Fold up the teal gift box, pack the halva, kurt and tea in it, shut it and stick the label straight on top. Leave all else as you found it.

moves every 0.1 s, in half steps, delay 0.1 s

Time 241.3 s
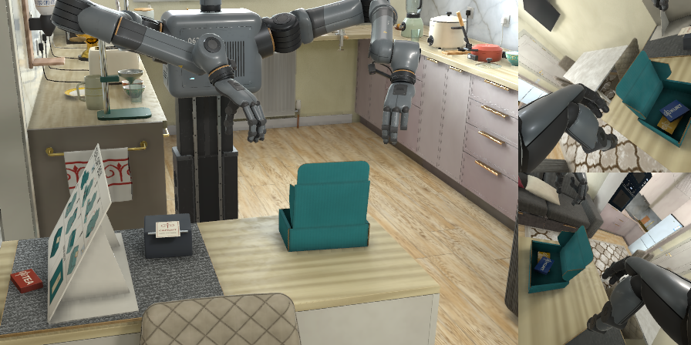C519 R486614655497600494577498437078t517500623i528594625m506594625r483594621e379545686 L586622678500600500527500596043t517483624i526423624m506423625r487460567e588551786

R414496438502524499500e446500535
R415496440503524497500
R415496440503524497500
R414494438503526500500
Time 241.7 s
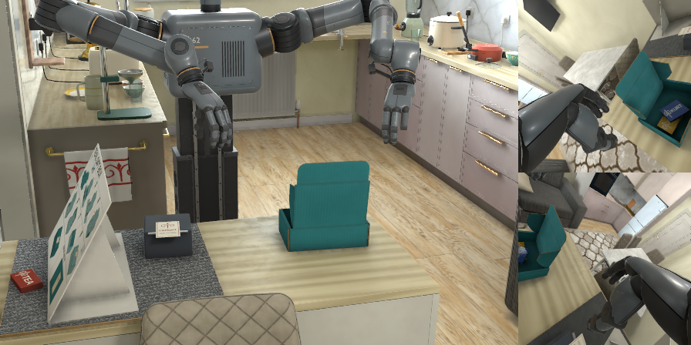C519 R467613642499600497564498423078t517500623i528594625m506594625r483594621e367546694 L586622678500600500527500596043t517483624i526423624m506423625r487460567e588551786

R414494438503524500500
R415494440502524499500
R412496445502522499500
R409496450502520499500
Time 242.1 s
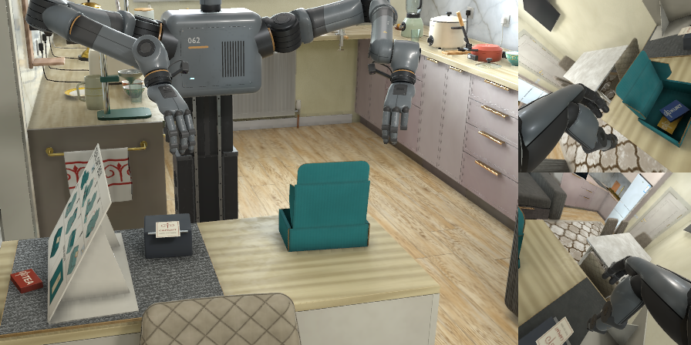C519 R447612629499600499549499413078t517500623i528594625m506594625r483594621e361547700 L586623677500600500527500596043t517483624i526423624m506423625r487460567e588551786

R405498456502520499500e478498530
R403498460500520500500e480496532
R403498465500516500500
R401500469501514502500
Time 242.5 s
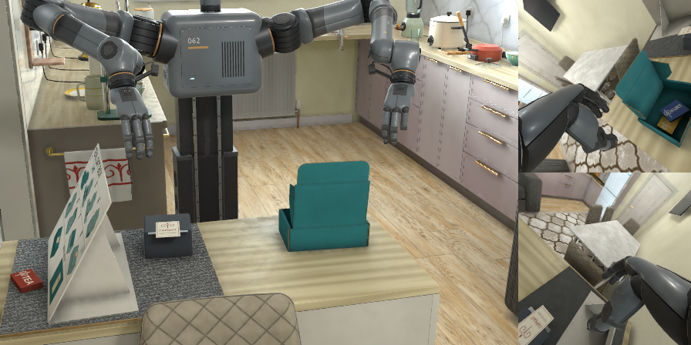C519 R426611619500600500536500407078t517500623i528594625m506594625r483594621e355547708 L586623678500600500527500596043t517483624i526423624m506423625r487460567e588551786

R399500471501514502500
R399502474500516500500
R399512474500516500500
R402522474498514501500
